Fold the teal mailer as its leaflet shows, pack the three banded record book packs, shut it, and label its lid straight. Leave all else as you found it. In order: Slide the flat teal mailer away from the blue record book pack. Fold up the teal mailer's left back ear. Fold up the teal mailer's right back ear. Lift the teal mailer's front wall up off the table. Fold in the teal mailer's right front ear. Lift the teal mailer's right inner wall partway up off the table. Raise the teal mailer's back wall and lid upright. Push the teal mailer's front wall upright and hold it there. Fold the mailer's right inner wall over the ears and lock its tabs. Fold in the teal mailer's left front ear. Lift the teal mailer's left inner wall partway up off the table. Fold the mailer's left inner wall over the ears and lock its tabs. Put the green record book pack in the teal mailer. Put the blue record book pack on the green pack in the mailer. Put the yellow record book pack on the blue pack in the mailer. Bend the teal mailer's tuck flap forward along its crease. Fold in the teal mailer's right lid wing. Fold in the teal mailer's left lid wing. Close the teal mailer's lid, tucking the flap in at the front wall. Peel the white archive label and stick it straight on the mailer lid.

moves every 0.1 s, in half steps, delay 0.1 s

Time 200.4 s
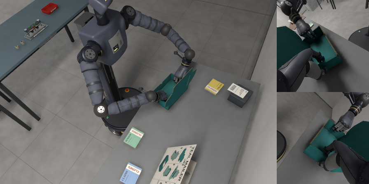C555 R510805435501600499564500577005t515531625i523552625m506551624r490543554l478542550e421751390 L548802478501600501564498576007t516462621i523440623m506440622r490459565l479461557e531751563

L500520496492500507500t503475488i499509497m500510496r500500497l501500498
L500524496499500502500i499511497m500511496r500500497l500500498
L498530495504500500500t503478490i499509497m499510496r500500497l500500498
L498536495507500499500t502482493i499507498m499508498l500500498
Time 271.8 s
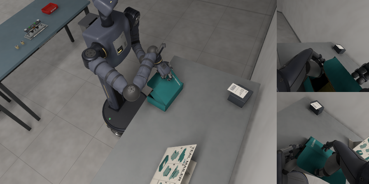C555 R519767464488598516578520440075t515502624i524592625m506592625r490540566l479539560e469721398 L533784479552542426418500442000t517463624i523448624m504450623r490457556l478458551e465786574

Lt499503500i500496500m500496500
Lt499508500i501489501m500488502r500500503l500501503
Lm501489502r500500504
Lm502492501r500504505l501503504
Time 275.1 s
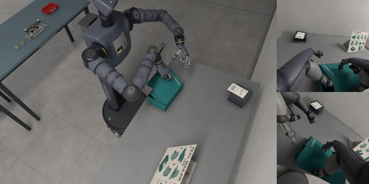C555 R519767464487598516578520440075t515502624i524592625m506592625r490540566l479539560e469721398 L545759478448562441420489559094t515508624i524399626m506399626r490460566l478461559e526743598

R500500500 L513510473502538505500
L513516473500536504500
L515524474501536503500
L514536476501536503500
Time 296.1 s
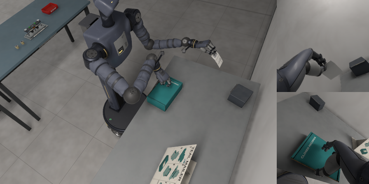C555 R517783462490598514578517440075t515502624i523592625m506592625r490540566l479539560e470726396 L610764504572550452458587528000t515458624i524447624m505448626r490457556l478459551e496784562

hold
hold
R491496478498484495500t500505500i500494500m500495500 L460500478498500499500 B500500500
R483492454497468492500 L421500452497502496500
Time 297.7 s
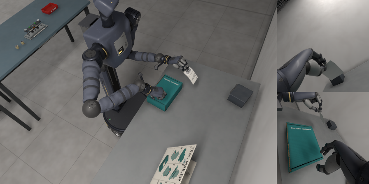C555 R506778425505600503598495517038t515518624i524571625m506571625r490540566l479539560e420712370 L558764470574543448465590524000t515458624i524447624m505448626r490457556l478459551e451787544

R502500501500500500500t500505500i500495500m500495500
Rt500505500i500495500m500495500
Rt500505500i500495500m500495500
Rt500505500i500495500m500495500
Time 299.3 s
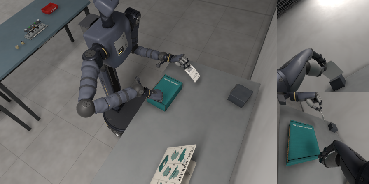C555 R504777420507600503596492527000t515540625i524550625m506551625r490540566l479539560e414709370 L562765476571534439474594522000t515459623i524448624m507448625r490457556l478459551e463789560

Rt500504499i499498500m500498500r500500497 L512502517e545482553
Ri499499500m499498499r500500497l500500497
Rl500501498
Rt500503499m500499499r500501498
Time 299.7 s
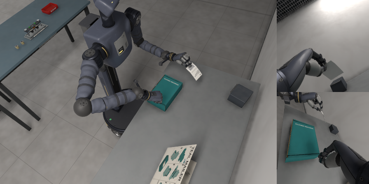C555 R504777417508600503594491532000t515541624i523549625m506550625r490540562l479539556e411707370 L564765478570530435478596520000t515459623i524448624m507448625r490457556l478459551e475785575

hold
Rr500501500 Le514494513
Le526490524
Rt501505499 Le532486527
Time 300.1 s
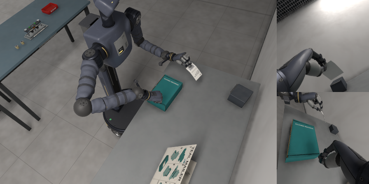C555 R504777417508600503594491532000t514540625i523548625m507550625r490541561l478540555e411707370 L564765479570530435478596520000t515459623i524448624m507448625r490457556l478459551e475785576

Le537484529
R500500500t501504499 L500498500e546478534
Rl501500501 Le553474537
Rr500500501 Le564466538
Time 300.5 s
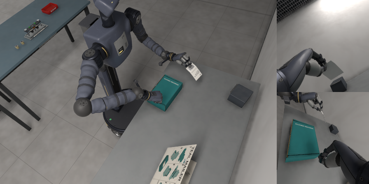C555 R504777417508600503594491532000t514540625i523548625m507550625r490541561l478540555e411707370 L564765478570530435478596520000t515459623i524448624m507448625r490457556l478459551e483781582

Rl500499501 Le569460536
Le571454532
Le574452527
Ri501501500 Le573450520
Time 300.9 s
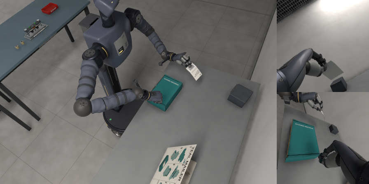C555 R504777417508600503594491532000t514540625i523548625m507550625r490541562l478539556e411707370 L564765478570530435478596520000t515459623i524448624m507448625r490457556l478459551e498773590

Le569448514
Le565448507
Rt500503499i500502500 Le562450501
Rr500500501l501500501 Le557452497
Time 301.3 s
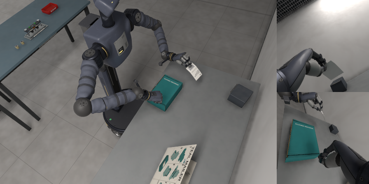C555 R504777417508600503594491532000t514540625i523548625m507550625r490541562l478539556e411707370 L564765479570530435478596520000t515459623i524448624m507448625r490457556l478459551e513762593

L500500500e539464497
Rt501504498
Ri501501500r500500499l500500499
Rt501505498m500498499
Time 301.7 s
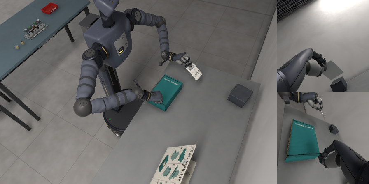C555 R504777417508600503594491532000t514540624i523548625m507550625r490541563l479539557e411707370 L564765479570530435478596520000t515459623i524448624m507448625r490457556l478459551e521755593

Rr500500498
Rl500501499 L497500496
L469500476502498501500
L436500453503496504500t501488496
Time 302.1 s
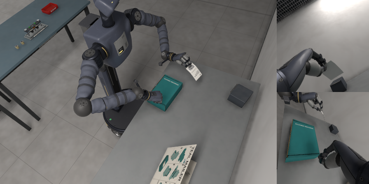C555 R504777417508600503594491532000t514540624i524547625m507550625r490541561l479540556e411707370 L563765478570530435478595520000t515459623i524448624m507448625r490457556l478459551e521755593

L419498443503494504500
Rr499500499 L418498440504494502500e478558440
L418500440503494504500e475556432
L420500441503494504500e466556428
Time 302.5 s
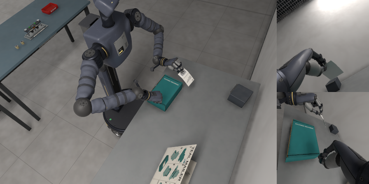C555 R504777417508600503594491532000t514540624i524547625m507550625r490541561l479540555e411707370 L547765465572533439475594521000t515459624i524448624m507448625r490457556l478459551e517766583

L420500441503494504500e458554426
L418500440503494504500e455550423
L417500442503494504500e450544420
L423500444504494502500e448536424
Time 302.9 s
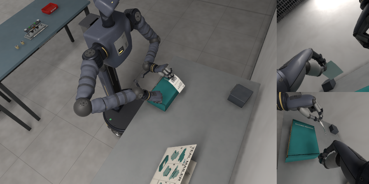C555 R504777417508600503594491532000t514540624i524547625m507550625r490541561l478540555e411707370 L529765453574536443471593522000t515459624i524448624m507448625r490457556l478459551e508778566

Rt500504499 L450498465
R500500500i500502500 L482500487
hold
hold
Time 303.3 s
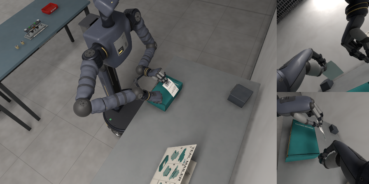C555 R504777417508600503594491532000t514539624i523547625m507549625r490541561l478540555e411707370 L520765446575537445470593522000t515459624i524448624m507448625r490457556l478459551e501783555

hold
hold
L497520501
L496540505
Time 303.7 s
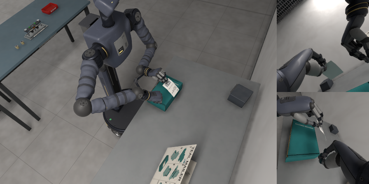C555 R504777417508600503594491532000t514539624i523547625m507549625r490541561l478540555e411707370 L521765446575537445470593522000t515459624i524448624m507448625r490457556l478459551e501783555

L489546508
L483540512
L478536518503500504500
L474534521505500507500
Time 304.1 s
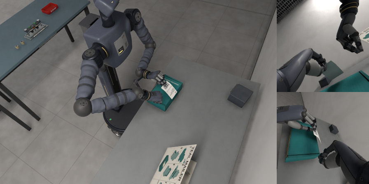C555 R504777417508600503594491532000t514539624i523547625m507549625r490541561l478540555e411707370 L518775448575538445470593523000t515459624i524448624m507448625r490457556l478459551e499783558

L472532520507500512500
L475532519512500517500
L479534516516500521500e486504515
L482534514518500522500
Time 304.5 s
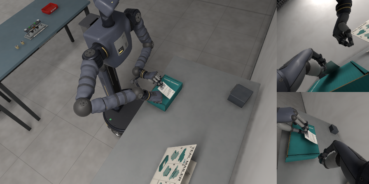C555 R504777417508600503594491532000t514539624i523547625m507549625r490541561l478540555e411707370 L512783453570549448460587529000t515459624i524448624m507448625r490457556l478459551e494784562

L489522508513500515500
hold
L500500500
hold
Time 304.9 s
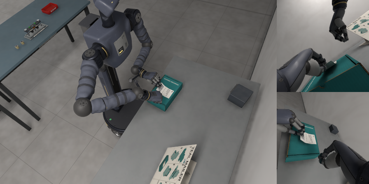C555 R504777417508600503594491532000t514539624i523547625m507549625r490541561l478540555e411707370 L510787454565559452453581535000t515459624i524448624m507448625r490457556l478459551e492785563

hold
L496504500501502503500
L491508500504504506500
L491510500506504510500
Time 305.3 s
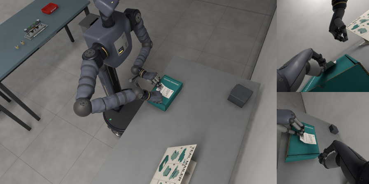C555 R504777417508600503594491532000t514539624i523547625m507549625r490541561l478540555e411707370 L509788454564560452452580536000t515459624i524448624m507449625r490457556l478459551e492785563

L493512501508502511500
Ri501502500 L496508500505500507500
hold
hold
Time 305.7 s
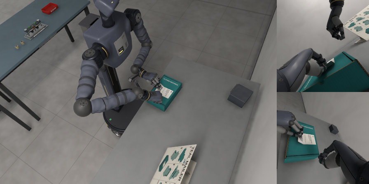C555 R504777417508600503594491532000t514539624i523547625m507549625r490541561l478540555e411707370 L508790454560566454448576540000t515459624i524448624m507449625r490457556l478459551e491785564

L499490497495500493500
L498480495487500485500
L502476492486502482500
L506476492486502482500
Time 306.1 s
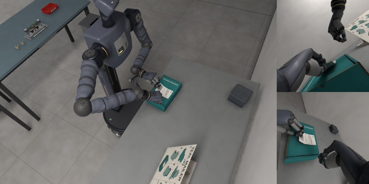C555 R504777417508600503594491532000t514539624i523547625m507549625r490541561l478540555e411707370 L508787453564558450454581535000t515459624i524448624m507449625r490457556l478459551e491785563

L511478492487500485500
L513480491489498486500
L513478491491500487500
L513480491490500488500
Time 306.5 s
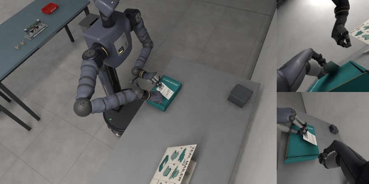C555 R504777417508600503594491532000t514539624i523547625m507549625r490541561l478540555e411707370 L511781451570546446463589528000t515459624i524448624m507449625r490457556l478459551e494785562

L514480489492500489500
L514482489494500490500
L510490494
L504496497498500499500
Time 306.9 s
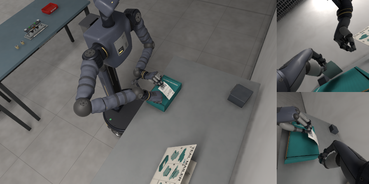C555 R504777417508600503594491532000t514539624i523547625m507549625r490541561l478540555e411707370 L514777449573538443470593523000t515459624i524448624m507449625r490457556l478459551e496784560

hold
hold
L493506505501502503500e505498503
L485510508505504504500
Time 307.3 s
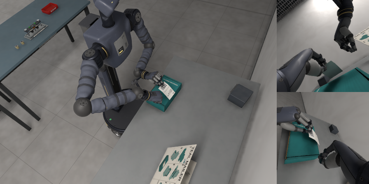C555 R504777417508600503594491532000t514539624i523547625m507549625r490541561l478540555e411707370 L514777449573538443470593523000t515459624i524448624m507449625r490457556l478459551e497784559

L482512509506504505500t502487495i498507497
L482514509505504507500
L485516508506502510500
L487516509508500511500
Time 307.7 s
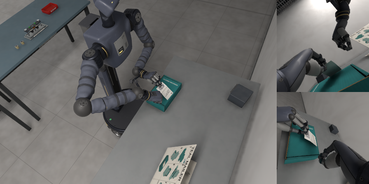C555 R504777417508600503594491532000t514539624i523547625m507549625r490541561l478540555e411707370 L510780451569544443466590528000t516459624i523448624m507449625r490457556l478459551e496784562

L489518508509500509500
L492516507507500508500
L495510506504500506500
hold
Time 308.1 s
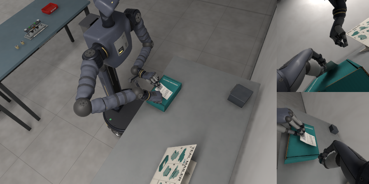C555 R504777417508600503594491532000t514539624i523547625m507549625r490541561l478540555e411707370 L508784452566551445460586533000t516459624i523448624m507449625r490457556l478459551e494785563

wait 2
Rt501505499
hold
L502500501
Rt500504499m499499500
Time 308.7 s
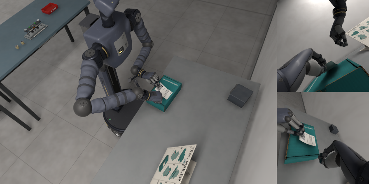C555 R504777417508600503594491532000t514540624i523547625m507549625r490541561l478540555e411707370 L508784453566552445460586533000t516459624i523448624m507449625r490457556l478459551e494785564

Rr500500501
hold
Rl501499501
Rr500500501
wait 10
L499504502504500502500
L497506505505500504500
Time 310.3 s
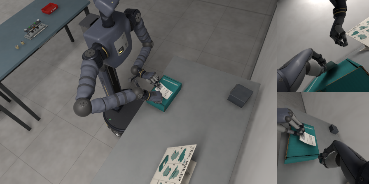C555 R504777417508600503594491532000t514540625i523547625m506550625r490541562l479539556e411707370 L508784453566552445460586533000t516459624i523448624m507449625r490457556l478459551e494785564

L496508507505500507500
Ri500502500 L496510505507500508500
L496514503509500509500
L496514503508500511500
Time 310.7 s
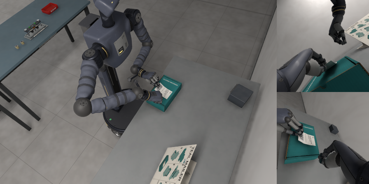C555 R504777417508600503594491532000t514540625i523547625m506550625r490541562l479539556e411707370 L507786454563557448456582536000t516459624i523448624m507449625r490457556l478459551e493785565

L496514503508500511500
L496512503509500509500
Rr500500499 L496506503
Rl500500499 L496502503501500503500
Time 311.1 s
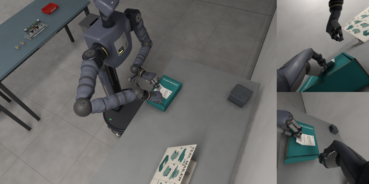C555 R504777417508600503594491532000t514540625i523547625m506550625r490541562l479539556e411707370 L506790454559565452450576541000t516459624i523448624m507449625r490457556l478459551e491785565

L499500502t500487495i499506498
hold
hold
hold
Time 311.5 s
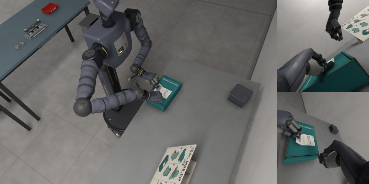C555 R504777417508600503594491532000t514540625i523547625m506550625r490541561l479539556e411707370 L506790455558566452449575542000t516459624i524447625m507449625r490457556l478459551e491785565

hold
hold
hold
hold
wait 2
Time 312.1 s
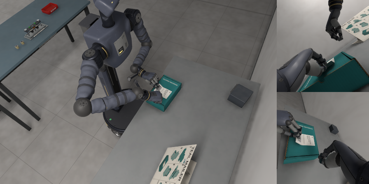C555 R504777417508600503594491532000t514540625i523547625m506550625r490541561l479539556e411707370 L506790455558566452449575542000t516459624i524448625m507449625r490457556l478459551e491785565

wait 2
R516504535
R536508569
R543512585
R543512585
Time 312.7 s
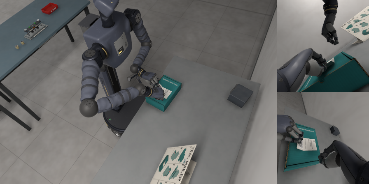C555 R508778426508600503594491532000t514540625i523547625m506550625r490541561l479539556e418709370 L506790455558566452449575542000t516459624i524448625m507449625r490457556l478459551e491785565

R539512584
R538516577
R528540556
R516562532e537546520
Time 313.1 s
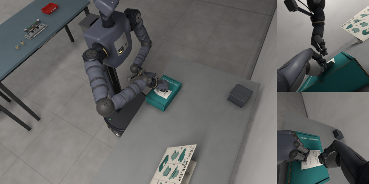C555 R517782444508600503594491532000t514540625i523547625m506550625r490541561l479539556e436716374 L506790455558566452449575542000t516459624i524448625m507449625r490457556l478459551e491785565

R505552513e514534511
R501528503e504520506
R500516500e501510503
R500514500498500499500
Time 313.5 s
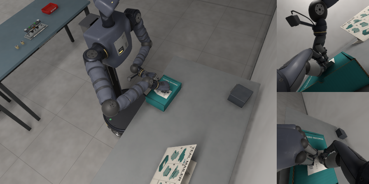C555 R518791446508600503594491532000t514540625i523547625m506550625r490541561l479539556e441723377 L506790455558566452449575542000t516459624i524448625m507449625r490457556l478459551e491785565

Rt501507498i500501500m500498499
R498512499t502513495i500498498m500495497r500501499l500501499
Rt503517493i499496497m500493496r500501498l500501498 L500498500
Rt503516494r500501497l501501498
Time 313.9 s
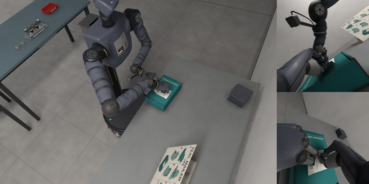C555 R518792446509600503594491532000t514541624i523546624m506549625r490541561l478540555e442724377 L506790455558566452449575542000t516459624i524448625m507448625r490457556l478459551e491785565

Rt503515494i499498498m499494497l501501498
Rt503514494m498495497r500501498l500501498
Ri500498498r500501498
Rt503515493i500498498
Ri500498498r500501499l500500499
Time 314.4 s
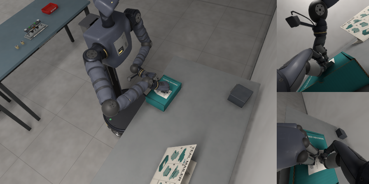C555 R518792446509600503594491532000t514541623i523546624m505549624r490542557l478541552e441724377 L506790455558566452449575542000t515459624i524448625m507448625r490457556l478459551e491785565

Rt502514494i499499498
Rt502513494r500500499 Lt501491497i498505498m499507497
Rt502513495i499497498 Lt500497499i499502499m499502499
Rt502513495 L500496500t500501500i500499500m500499500
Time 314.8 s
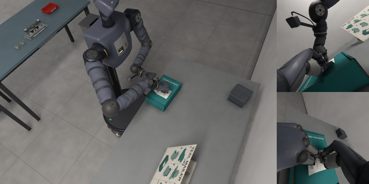C555 R518792446509600503594491532000t514543622i524548624m505549624r490543556l478541551e442724377 L506790455558566452449575542000t515459624i524448625m507448625r490457556l478459551e491785565

Ri498496498m500495497 Lt500502500i501498500m500498500
R500508500m500494497 Lt500503500i501496500m500497500
Rt502513495i498495498 L501500503t500504500i500495500m500495500
Ri498495498 Lt500505500i500495501m500493500r500501504l500500503
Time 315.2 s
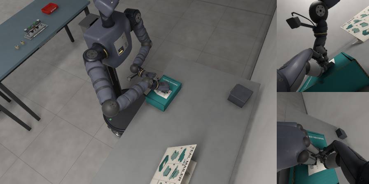C555 R518792446509600503594491532000t514544622i524548624m505549624r490543556l478541551e442724377 L506789454558566452449575542001t515462624i524446624m507446625r490457556l478459551e491785565

Lt500505500l500501503
Rt503514496i497494498 Lt499504500i500498501m499497500r500502506l501502506
Lt499503500r500501503l501501503
Li500499500r500500502l500500503
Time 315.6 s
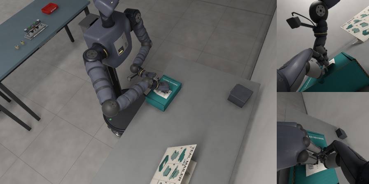C555 R518792446509600503594491532000t514544622i524548624m505549624r490543556l478541551e442724377 L506789455558566452449575542013t516468625i524441626m507440625r490459560l478460555e491785565

Lr500500502l500500502
L499500502
Rt503513494 L496500505t499500499r500500502
L493500505t498499499r500500502l501500501
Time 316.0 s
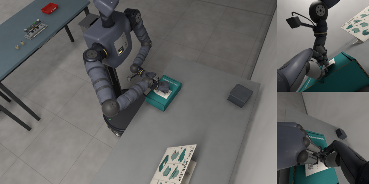C555 R518792447509600503594491532000t514545623i523549625m505550625r490543556l478541551e442724377 L506789455558566452449575542015t516470625i524440626m506439625r490459563l478460558e491785565

L493498505r500500502
Lt499499500
R499510497 L496498505t499499500
Lt499498500l500501501
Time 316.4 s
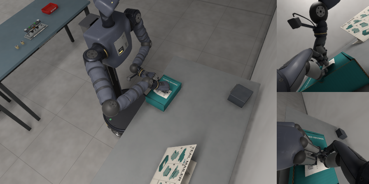C555 R518792447509600503594491532000t514545623i523549625m505549624r490543556l478541551e442724377 L505790455558565452449576542015t515469624i524440626m506439625r490459565l479460559e491785566

hold
Lt501499500
hold
L503502499
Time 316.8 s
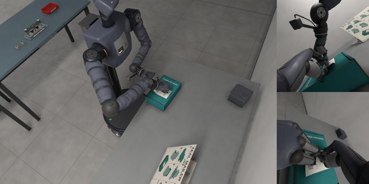C555 R518792447509600503594491532000t514545623i523549625m505550624r490543556l478541551e442724377 L504789456558566452449576542013t514467624i524440626m506439625r490459566l479461560e490785566

L504502497
hold
hold
hold
